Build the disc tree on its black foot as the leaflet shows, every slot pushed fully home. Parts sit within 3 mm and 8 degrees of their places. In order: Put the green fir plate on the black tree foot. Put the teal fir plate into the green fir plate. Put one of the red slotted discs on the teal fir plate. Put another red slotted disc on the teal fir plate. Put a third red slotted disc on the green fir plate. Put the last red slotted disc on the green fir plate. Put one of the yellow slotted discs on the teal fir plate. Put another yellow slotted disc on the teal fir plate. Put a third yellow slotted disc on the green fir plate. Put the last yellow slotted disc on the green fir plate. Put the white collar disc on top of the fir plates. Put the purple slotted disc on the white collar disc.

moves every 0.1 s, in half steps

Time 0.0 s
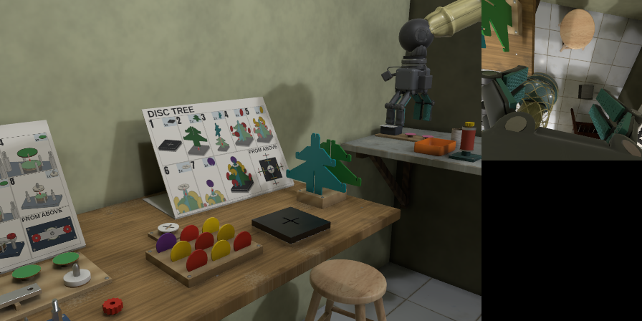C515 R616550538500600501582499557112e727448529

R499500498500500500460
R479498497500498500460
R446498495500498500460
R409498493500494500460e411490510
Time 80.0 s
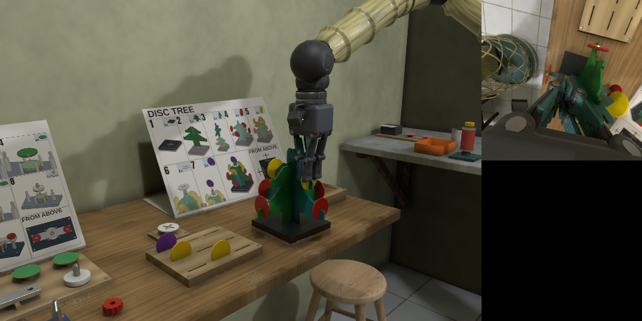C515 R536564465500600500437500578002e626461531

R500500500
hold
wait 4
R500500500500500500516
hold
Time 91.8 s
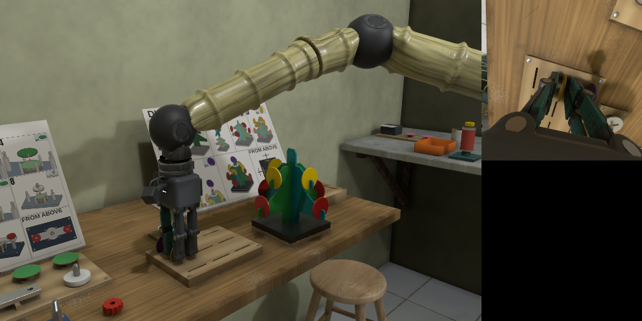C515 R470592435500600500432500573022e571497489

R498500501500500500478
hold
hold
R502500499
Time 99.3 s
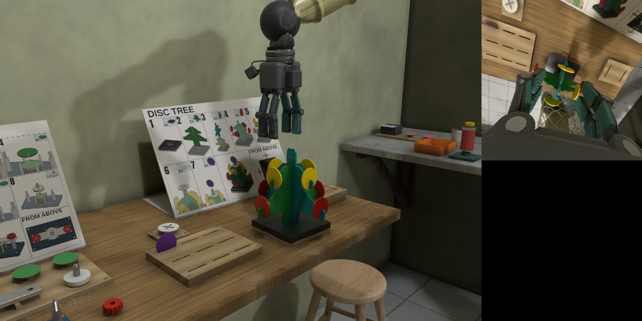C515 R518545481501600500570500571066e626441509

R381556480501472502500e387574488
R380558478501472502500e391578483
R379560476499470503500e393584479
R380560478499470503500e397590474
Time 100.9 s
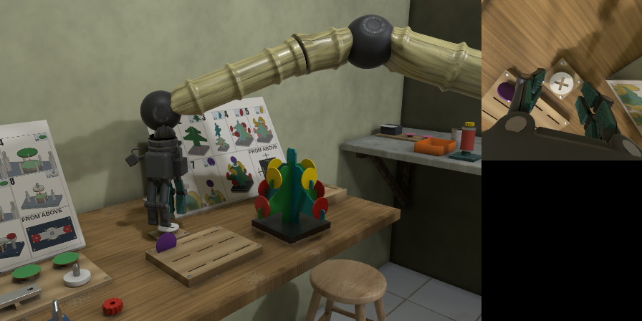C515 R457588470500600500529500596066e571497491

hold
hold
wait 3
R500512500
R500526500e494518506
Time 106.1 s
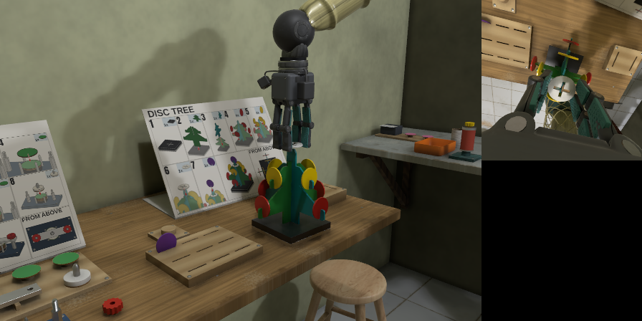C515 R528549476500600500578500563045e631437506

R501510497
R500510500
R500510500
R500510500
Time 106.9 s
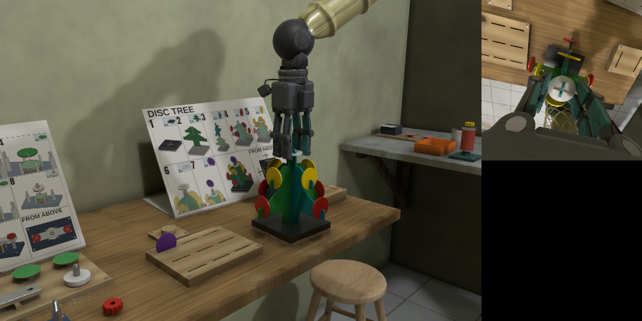C515 R528554476500600500578500563045e629438506

R499510498e494506506
R500510500
R500510500
R500510500
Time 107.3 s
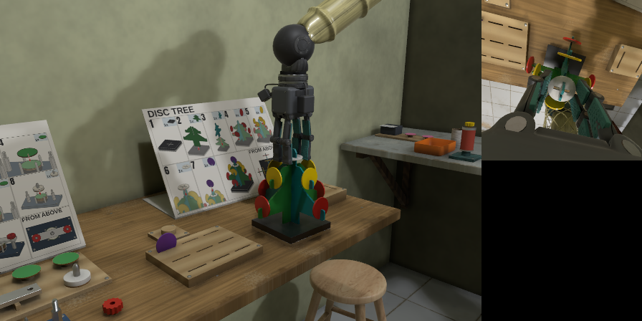C515 R528556476500600500578500563045e628439507

R499510498
R500512500
R500512500
R500510500
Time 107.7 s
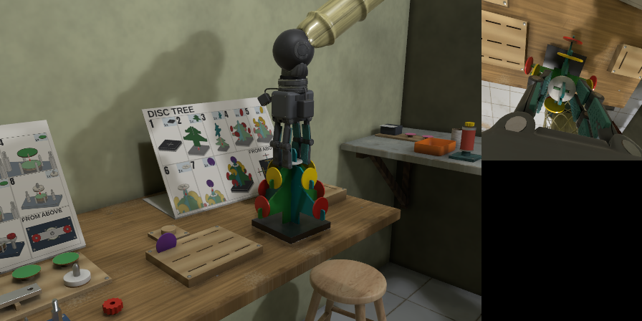C515 R528559476500600500578500563045e627440507

R500510500
R500508500
hold
R500500500
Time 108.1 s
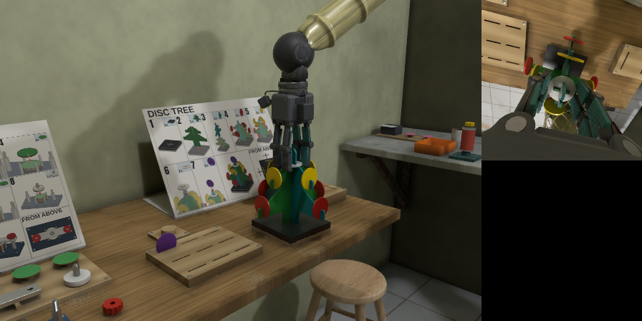C515 R528560476499600500578500563045e626440507

hold
hold
hold
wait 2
R500500500500500500513
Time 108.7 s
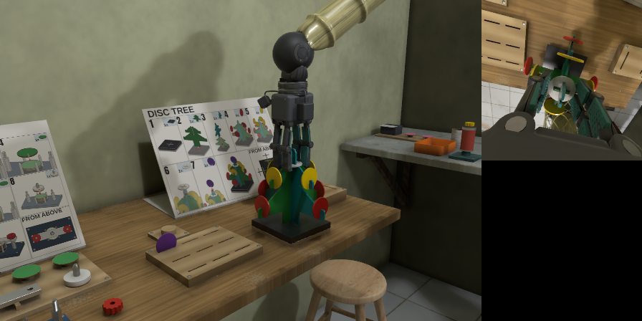C515 R528560476500600500578500563045e626440506

hold
hold
hold
R502486499
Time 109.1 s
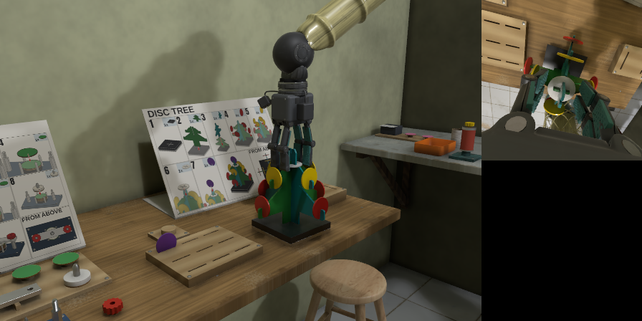C515 R528560476500600500578500563058e626440506

R500458500
R488432493500494500500
R464420481500480500500e499498498
R435442471500466500500e467520500
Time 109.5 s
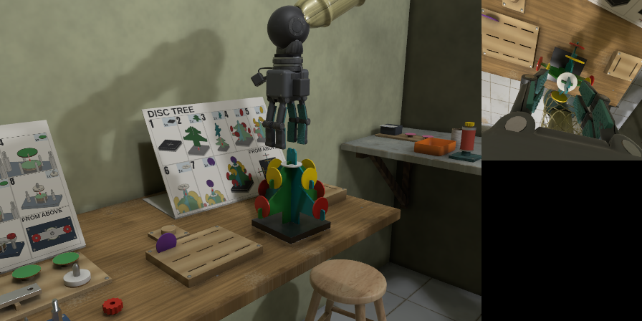C515 R523545474499600500571500570058e629438506

R410486461500452500500e427546498
R397522453500440500500e404566496
R396536451500434500500e399574495
R403538454500432500500e404578491
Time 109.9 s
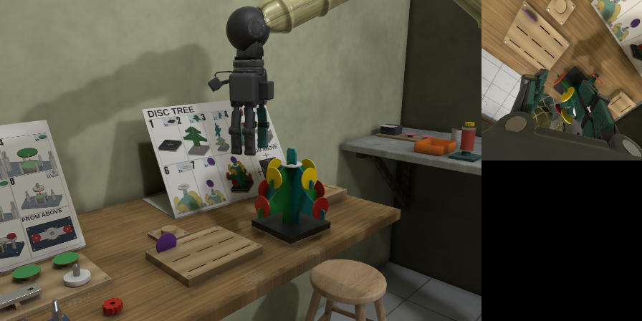C515 R502549464501600500534500594058e611450505

R407538456499430503500e409580488
R407538456499430503500e413582483
R406538454499430503500e414584475
R406540454499430503500e415586465
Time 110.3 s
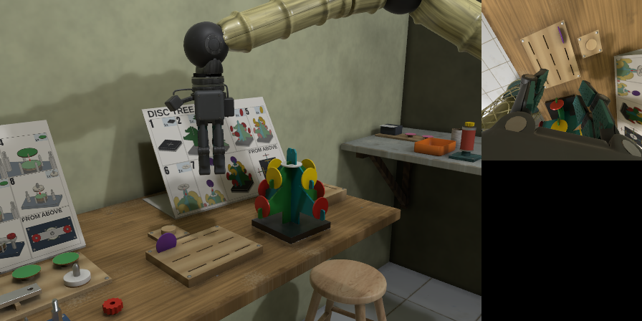C515 R482556455501600500483500599058e592468501

R404548455499430503500e417592457
R408562458501434502500e422596451
R421584463501440502500e430600455
R443600471499452503500e445590467
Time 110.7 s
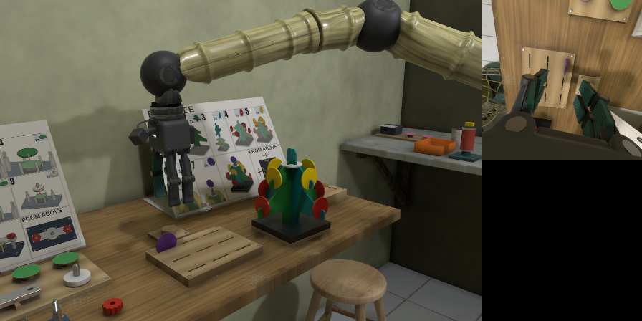C515 R464571446502600500441501581058e575488491

R465608482501468504500e462576482
R483602492501484504500e475560495
R494582494
R499552498501498502500
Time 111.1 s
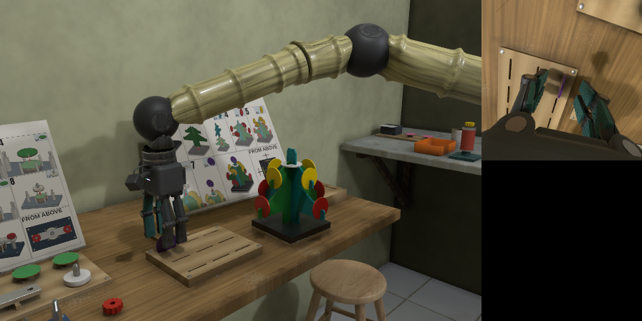C515 R460590444500600500432500574058e569502488

R502522499
hold
hold
R500500500
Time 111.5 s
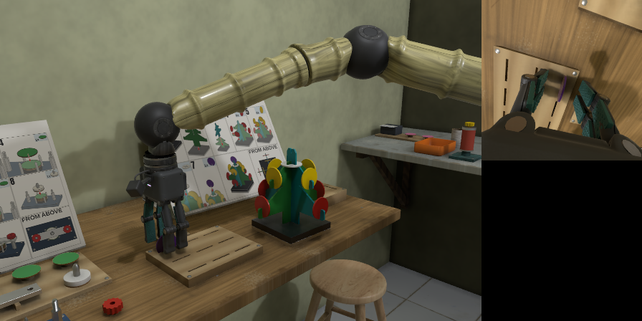C515 R461591444500600500432500573058e569503488

R500500500500500500460
R500500500500500500460
R500500500500500500460
R500500500500500500470
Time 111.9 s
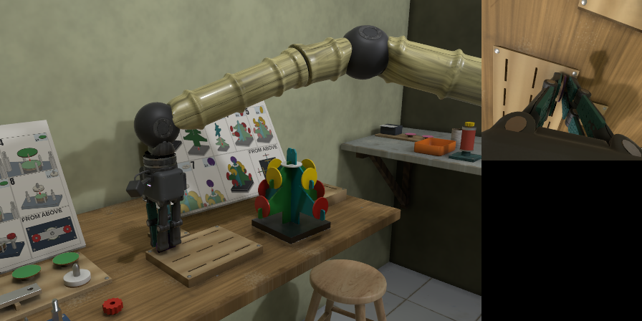C515 R461591444500600500432500573007e569503488

hold
hold
R500484500
R500452500
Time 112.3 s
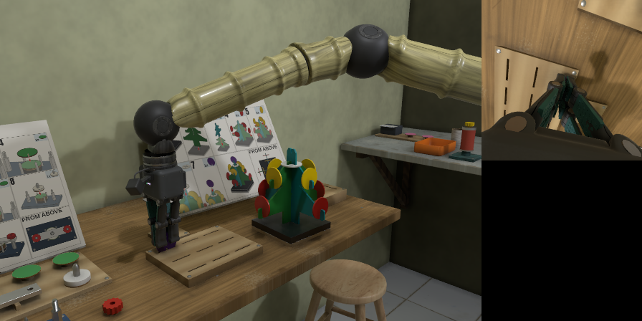C515 R460589444500600500432500573002e569502488

R500416500e512464500
R502388499e515454497
R510378505
R531380515
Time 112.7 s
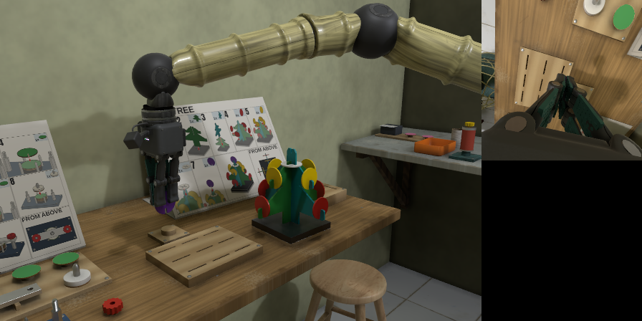C515 R462566445500600501432499573002e572492488

R558394527499502498500e553422542
R586420540499504498500e572424570
R604444549e585428586
R613456553499502498500e592434586
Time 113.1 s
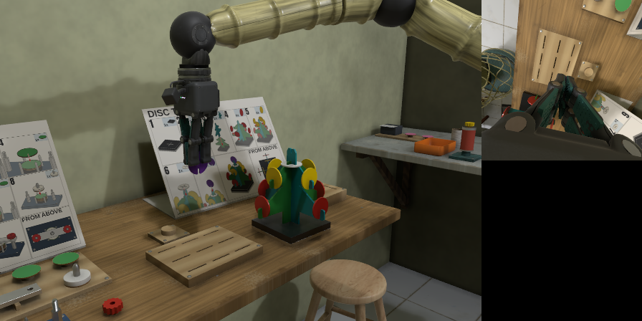C515 R481550454499600500433499575002e587474501

R616462553499504498500e594442582
R616464553e597448575
R614464554499504496500e598452570
R615464556499504496500e602458565
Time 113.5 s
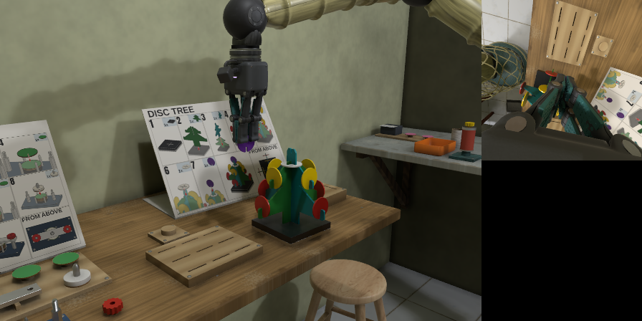C515 R505541466499600500436499577002e608462518

R614466554501504497500e605464562
R615468551e608470559
R595486543
R554522524498502497500
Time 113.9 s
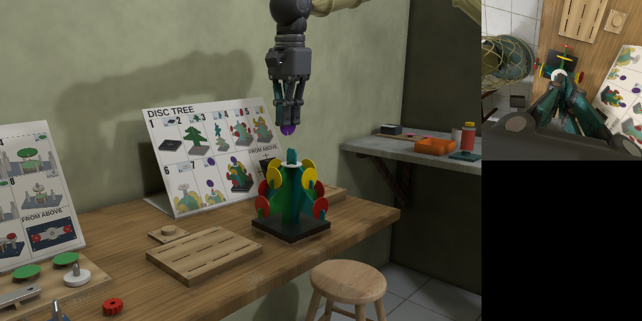C515 R527537476499600500437499577002e630455530

R518540510
R501528502
hold
hold
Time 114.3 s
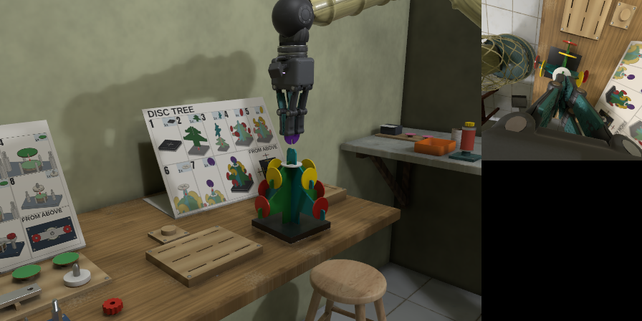C515 R528541476500600500437500578002e631457531

hold
hold
hold
hold
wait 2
